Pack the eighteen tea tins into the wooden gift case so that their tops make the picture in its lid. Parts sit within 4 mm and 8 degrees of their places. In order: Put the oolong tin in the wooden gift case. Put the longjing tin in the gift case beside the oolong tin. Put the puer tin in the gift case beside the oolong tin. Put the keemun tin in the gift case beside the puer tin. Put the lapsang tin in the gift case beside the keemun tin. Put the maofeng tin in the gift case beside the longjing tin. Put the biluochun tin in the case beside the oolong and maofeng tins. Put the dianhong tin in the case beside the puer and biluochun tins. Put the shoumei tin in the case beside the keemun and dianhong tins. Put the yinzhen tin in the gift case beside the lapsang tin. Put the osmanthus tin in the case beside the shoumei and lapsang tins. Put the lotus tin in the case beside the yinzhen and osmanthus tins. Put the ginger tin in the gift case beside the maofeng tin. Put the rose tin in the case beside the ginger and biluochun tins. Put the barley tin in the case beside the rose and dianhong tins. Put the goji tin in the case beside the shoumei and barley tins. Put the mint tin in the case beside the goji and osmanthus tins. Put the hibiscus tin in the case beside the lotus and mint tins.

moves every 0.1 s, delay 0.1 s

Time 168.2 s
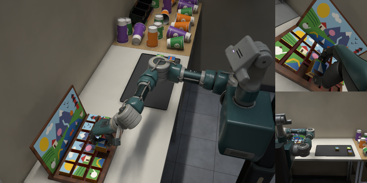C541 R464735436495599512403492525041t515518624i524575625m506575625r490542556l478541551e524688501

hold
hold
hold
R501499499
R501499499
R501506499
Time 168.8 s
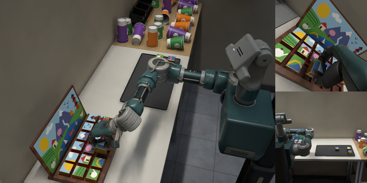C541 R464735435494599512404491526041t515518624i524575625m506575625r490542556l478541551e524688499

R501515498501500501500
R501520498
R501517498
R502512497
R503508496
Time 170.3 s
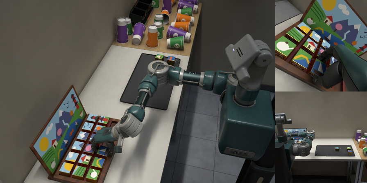C541 R464746434492599506404491526041t515518624i524575625m506575625r490542556l478541551e525694502

Rt500499500i500501500m500501500
R502499499499500500500i500501500m500501500
R503492499t500498500i500502500m500502500
R503484502500501500500t500498500i500502500m500502500
R506476510500503500500t500497500i500502500m500502500
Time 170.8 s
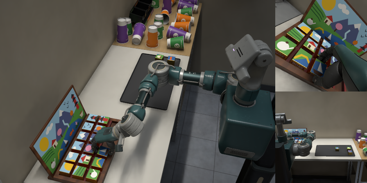C541 R465746434492600504404491526045t515516624i524577625m506577625r490542556l478541551e525695503

R511475520500505500500t500498500i500502500r500499502l500499501
R519481536500509499500m500501500r500497503l501497503
R526491550500513499500r500499506l500498505e517495538
R531498561499516499500r500499504e524497547
R533500567500517499500r500500503l500500502e529500549
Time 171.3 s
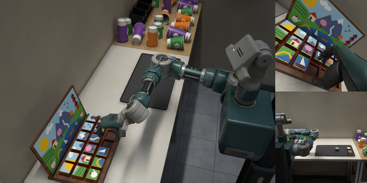C541 R472737448492600505407491537050t515514624i524579625m506579625r490540560l479539554e530691514

R535500569500517498500r500500502l501500502e534502549
R536500569500517498500r500500502e539502548
R535500569499518498500r500500502l501500502e543501546
R535501569500518498500r500500502l500500502e548501543
R535501569500518498500r500500502e552500541
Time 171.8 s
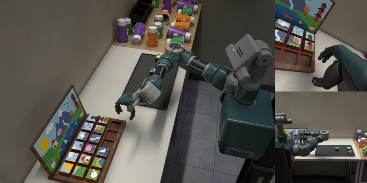C541 R489736482495600505422493562050t515514624i524579625m506579625r490540564l479539558e548691538

R535500569500517499500e557500537
R535500570500517499500e561500533
R536499569500518499500e563501528
R535499569499518499500e564500522
R535500569499517499500e564500516
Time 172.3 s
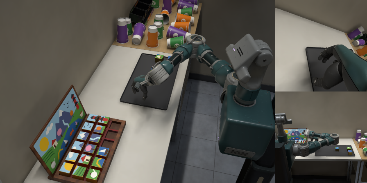C541 R507737517498600505444495583050t515514624i524579625m506579625r490540566l478539559e577691556

R535501569500517499500e562500511
R536502569500517499500e559501506
R535503569500518500500e555501502
R535503569500518500500
R535504569500517500500
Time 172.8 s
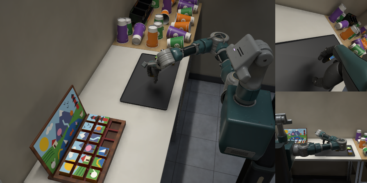C541 R524738552501600503471498596050t515514624i524579625m506579625r490540566l478539559e607691561

R536504569499517500500
R536505569499517500500
R536505568500517500500
R534504564500517500500
R531504559500515500500
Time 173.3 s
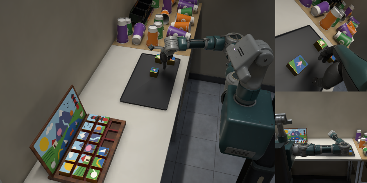C541 R542740587501600500501500600050t515514624i524579625m506579625r490540566l478539559e625691559

R526503549500513500500
R521503539500510500500
R514501526500507500500
R508501515501504500500
R504500506501502500500
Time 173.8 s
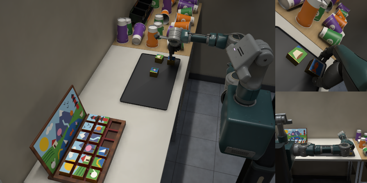C541 R554742611502600498522501597050t515514624i524579625m506579625r490540566l478539559e627691558

hold
hold
hold
R501506498t500498500i499503500m500503500
R501513498
R501516499
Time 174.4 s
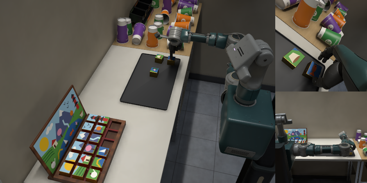C541 R555744612502600499523501597052t515513624i524581625m506581625r490540566l478539559e627691558

R501512499
R501507499
hold
hold
hold
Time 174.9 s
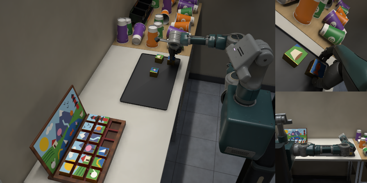C541 R555749612502600499523500597055t515512624i523582625m506582625r490540566l478539559e627691558

R500500499t500506500i500495500m500495500
R500501499
Ri500495500m500495500
R501500498t500504500i500495500m500495500
Rt500504500i500495500m500495500
R501498498t500501500i500499500m500499500
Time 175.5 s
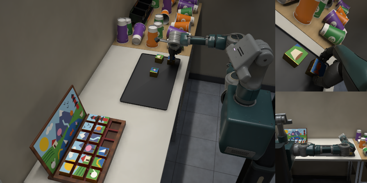C541 R555749612502600499523500597043t515517625i523576626m506576626r490540566l478539559e627691558

R501490499t500506499i500499499m500499499r500500499
R500479498500499500500t500510498i500497499m500497498r500500497l501501498
R497466492500496500500t500512498i500495499m500495498
R493459483501492500500m500494499r500500497l501501497
R485461469501484500500i499493499m500493499r500500497
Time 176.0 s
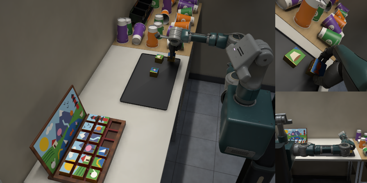C541 R554740611502600499520501598042t515519624i524576625m506576625r490540563l479540557e627691558

R477469455501476499500t501511498l500500498
R469482441501469499500r500500497l500500498
R465492432501464500500e503502500
R463499427501461500500r500501497l500501498e500502501
R463500427501461500500e494501502
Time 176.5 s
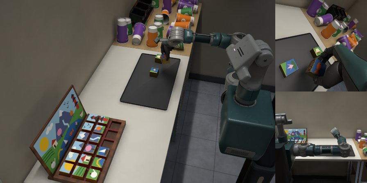C541 R541730585502600502472499596041t515518624i523575625m506575625r490540559l479540554e630690557

R462500427501461500500l500501498
R462500427501461500500r499501498l500501498
R462500426501460500500
R462499426501461501500e471500505
R462499426501461501500r500502499
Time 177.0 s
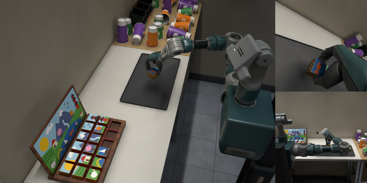C541 R522730549501600505418498557041t515518624i523575625m506575625r490542556l478542551e622691559

R463500426501461501500
R463501426500460501500
R462501427500461501500
R462502427500461501500
R462503426500461502500
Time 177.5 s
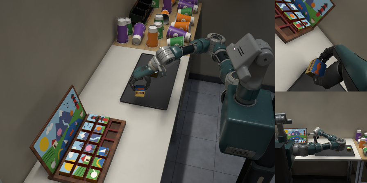C541 R503730514496600505400497493041t515518624i523575625m506575625r490543556l478542551e599693561

R463504427500461502500
R463504427500461502500
R462505427500461502500e436482474
R462506428500462502500
R464504433500465502500
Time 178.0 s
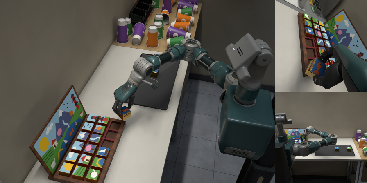C541 R482733475492600501432495427041t515518624i523575625m506575625r490543556l478542551e561691548

R468506436499467501500
R473504447499472502500
R479504458500477502500
R487503472500484501500
R492501482500491501500e486503482
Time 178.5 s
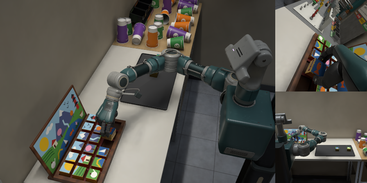C541 R470735451492600496470494405041t515518624i523575625m506575625r490543556l478542551e541696531

R497501492500496501500e494500492
R499500497e498500497
Re499499499
hold
hold
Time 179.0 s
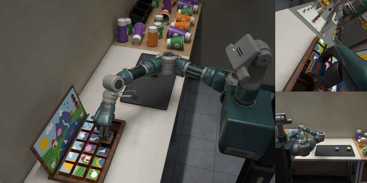C541 R468736448491600495475493403041t515518624i523575625m506575625r490543556l478542551e537697526

hold
R501508499500500502500
R501516500500500503500
R502520501
R502516500
R503512500
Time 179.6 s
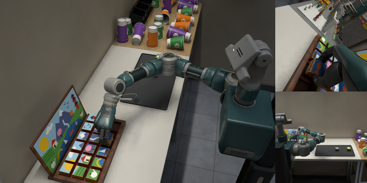C541 R468741449489599495475492403041t515518624i523575625m506575625r490543556l478542551e538699527

R504508501
R504504501
R502504500500500499500
R499505499499500496500
R497506499499500494500t502511498
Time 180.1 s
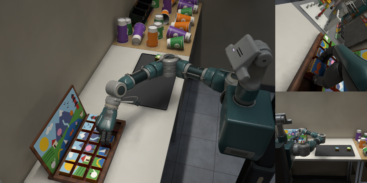C541 R469745449489599495475492403041t515518624i523575625m506575625r490543556l478542551e539702528

R498504499
R500501499
R501500499500500500500
hold
hold
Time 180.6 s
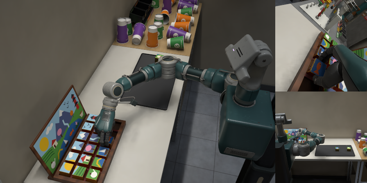C541 R469746449494600494475492403041t516518624i523575625m507575625r490543556l478542551e538703526

R500501499500500498500t500506500i500497500m500497500
R500502500499500497500t499500500i500499500m500499500
Rt500499500i500501500m500501500
R500499501t500499500i500502500m500502500
R501491501t501498500i500502500m500502500
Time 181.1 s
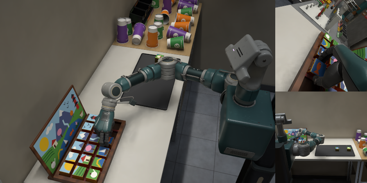C541 R468747449497600492475492404044t515517624i523576625m507576626r490543556l478542551e538704526

R502483503t500498500i500502500m500502500
R506475510t500498500
R511475521501500500500r500498502l500499502e512486517
R518481539r500499504l501498503e521488527
R525490554501500499500r500498507l501498505
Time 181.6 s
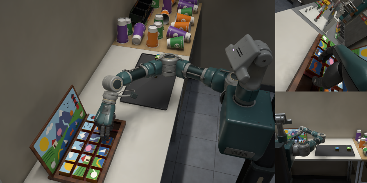C541 R470739454497600493475492404049t516515624i524579625m507579626r490543556l478542551e540700529

R530498566501500499500l500499503
R532499571502501499500t499500500r500500502
R533501573r500500502l500500502e550500535
R534500573502501499500r500500502e549497530
R534500574e547495525
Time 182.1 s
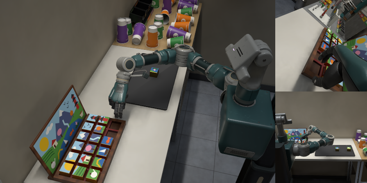C541 R484737486498600495474494404049t515515624i524579625m507579626r490541562l478540556e561699548

R534500574502500498500r500500502l501500502
R533501574
R533501574502501498500
R533502574r500499501
R534504574502501499500e531495507
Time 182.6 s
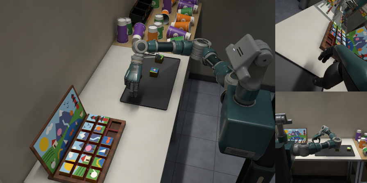C541 R501737524500600496473496404049t515515624i524579625m507579626r490541565l479539559e584698558

R534505573502500499500e524493505
R534506573502501499500
R532506569502501499500
R530507564502501498500
R524506553
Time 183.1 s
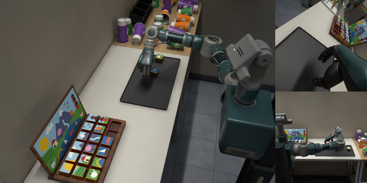C541 R518739561501600498471498404049t515515624i524579625m507579626r490540566l479539559e597696560

R519506541
R513505527
R508503516502500499500
R504501506
hold
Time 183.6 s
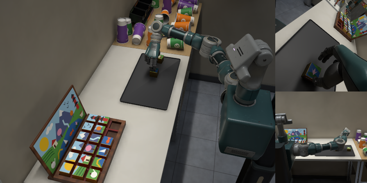C541 R527742581502600498471499404049t515515624i524579625m507579626r490540566l479539559e595696560

hold
R500506498t500497500i500503500m500503500
R500513499
R501516499
R501513498
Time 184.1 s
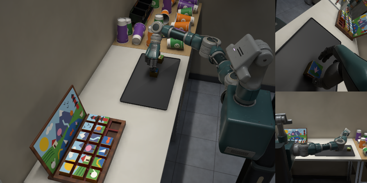C541 R527745581502600499471500404053t515513624i524581625m507581626r490540566l479539559e595697560

R501507498
hold
hold
hold
R500500498t500506500i500495500m500494500
R500501498
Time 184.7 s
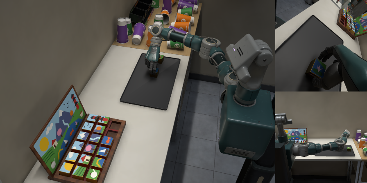C541 R527748581502600499471500404054t515512624i524581625m507582626r490540566l479539559e595698560

Ri500495500m500494500
R501500499t500504500i500495500m500494500
Rt500499500i500495500m500499500
R501498498t500501500i500499500m500499499
R501490498t500506499i500499500m500497499r500500499
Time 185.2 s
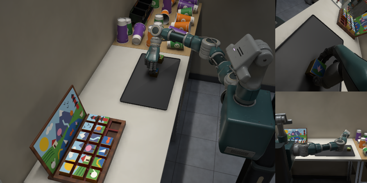C541 R527749581502600499471500404044t515516625i524574626m507575626r490540566l479539559e595698560

R501480497t501511498i500498499m499495498r500500497l500500498e500493500
R498467492500502501500t501513498i499496499m499494498e503488501
R494459484499505501500i499495499r500500497l501500497
R487461470499511501500i500494500m500493499r500500497
R481470456499516501500r500500497l501501498
